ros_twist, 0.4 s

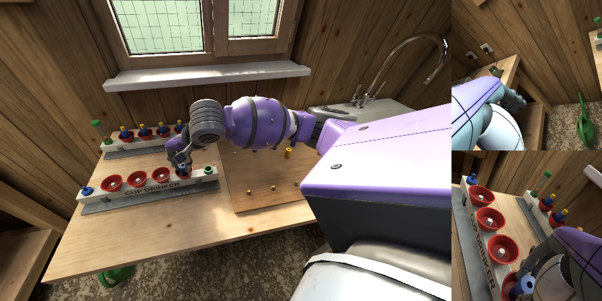R 467 -183 97, 0 1 -100, 98 18 0, 17, tips 12 30 124, 25 60 125, 5 63 125, -10 43 56. L 400 361 341, 0 0 -100, -100 0 0, 96, tips 15 12 123, 21 -106 124, 4 -106 125, -13 -107 122. Base. Head -44 44. Camera 146 -57 475, 52 -50 -70, -69 -72 0

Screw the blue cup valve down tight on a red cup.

right_twist: {linear: {x: 0.000, y: 0.000, z: 0.012}, angular: {x: -0.01, y: 0.01, z: -0.01}}
right_gripper: {position: 0.022}
right_thumb: {thumb_x: -0.018, thumb_y: -0.052, thumb_z: 0.015}
right_index: {index_x: 0.006, index_y: 0.027, index_z: 0.008}
right_middle: {middle_x: 0.000, middle_y: 0.029, middle_z: 0.010}
right_ring: {ring_x: 0.000, ring_y: 0.000, ring_z: 0.000}
left_twist: {linear: {x: 0.000, y: 0.000, z: 0.000}, angular: {x: 0.00, y: 0.00, z: 0.00}}
left_gripper: {position: 0.096}
left_thumb: {thumb_x: 0.000, thumb_y: 0.000, thumb_z: 0.000}
left_index: {index_x: 0.000, index_y: 0.000, index_z: 0.000}
left_middle: {middle_x: 0.000, middle_y: 0.000, middle_z: 0.000}
left_ring: {ring_x: 0.000, ring_y: 0.000, ring_z: 0.000}
cmd_vel: {linear: {x: 0.000, y: 0.000}, angular: {z: 0.000}}
head: {pan: 0.00, tilt: 0.00}
